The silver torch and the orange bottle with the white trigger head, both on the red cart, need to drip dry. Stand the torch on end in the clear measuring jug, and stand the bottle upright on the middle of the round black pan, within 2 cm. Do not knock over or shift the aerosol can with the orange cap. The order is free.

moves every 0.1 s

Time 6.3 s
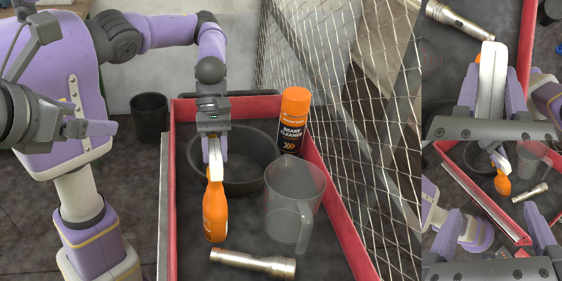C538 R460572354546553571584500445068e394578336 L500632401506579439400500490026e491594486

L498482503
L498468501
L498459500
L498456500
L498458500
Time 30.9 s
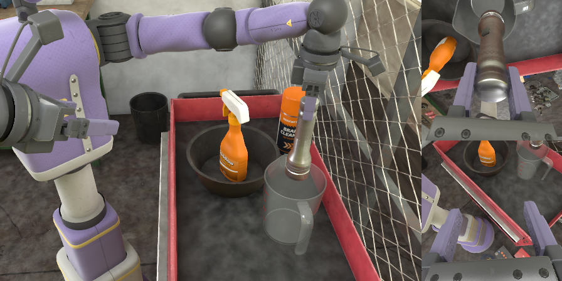C538 R460572354546553571584500445068e393578336 L544603404499600500473499404032e502575437

L497501510
hold
hold
hold
hold
L496499501500500501500
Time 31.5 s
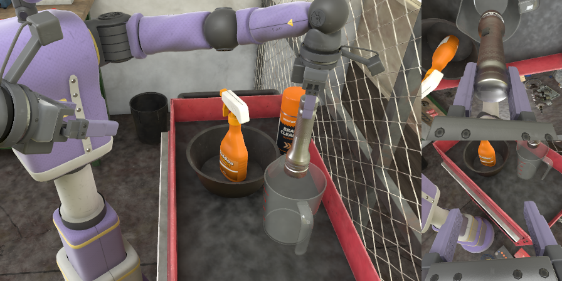C538 R460572354546553571584500445068e393578336 L544603405498600500473500404032e503575438

L494500502
hold
hold
hold
hold
L495506501
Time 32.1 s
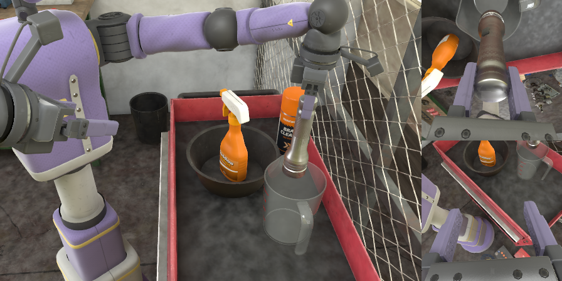C538 R460572354546553571584500445068e393578336 L544604405497600500473499404032e503575438

L495514501
L496525501
L496534501
L496541501
L496545501
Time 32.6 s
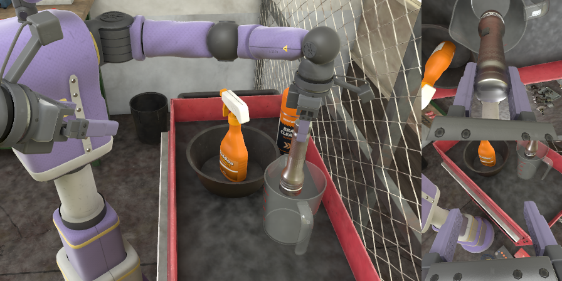C538 R460572354546553571584500445068e393578336 L544620405497600500473499404032e504585443

L496546501500500499500
L496544501
L497536501
L497527501
L497518501
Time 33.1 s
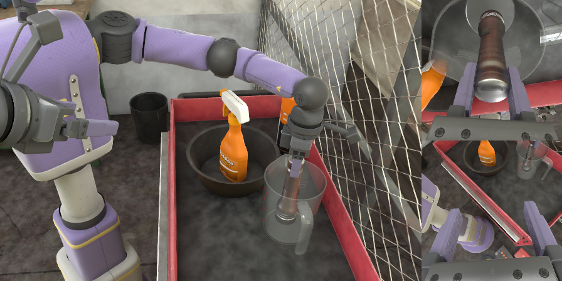C538 R460572354546553571584500445068e393578336 L543642405498600500473499404032e503595445

L497512501
L496508501
L496506501
L497503501
hold
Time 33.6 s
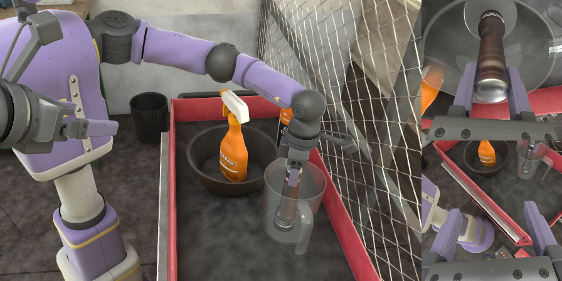C538 R460572354546553571584500445068e393578336 L543648405498600500473500404032e503597445

L497498501
hold
hold
L497500501
L497503501
L497503501
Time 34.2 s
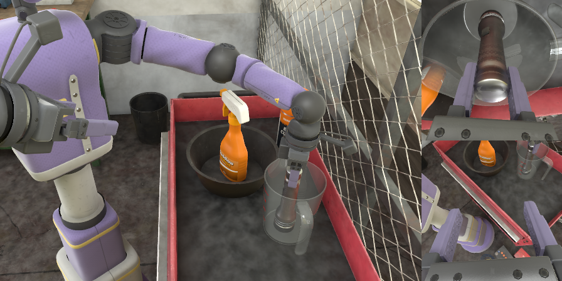C538 R460572354546553571584500445068e393578336 L543648405498600500473500404032e503597445

L497498501
hold
hold
hold
hold
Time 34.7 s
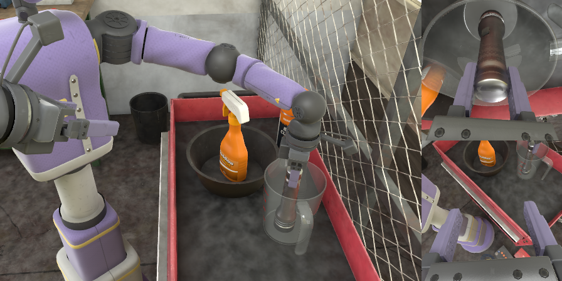C538 R460572354546553571584500445068e394578336 L543648405498600500473499404032e503597445

hold
L497499501500500500520
L497499500
hold
hold
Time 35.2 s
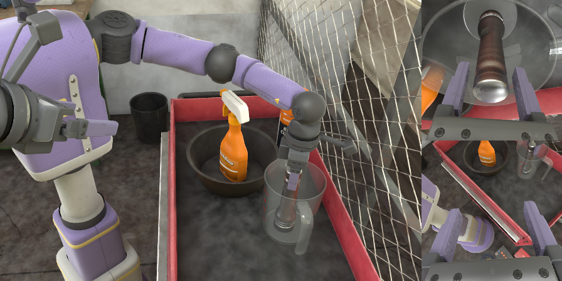C538 R460572353546553571584500445068e394578336 L543648405498600500473500404052e503597444

hold
hold
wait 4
L497498501
hold
L498498501
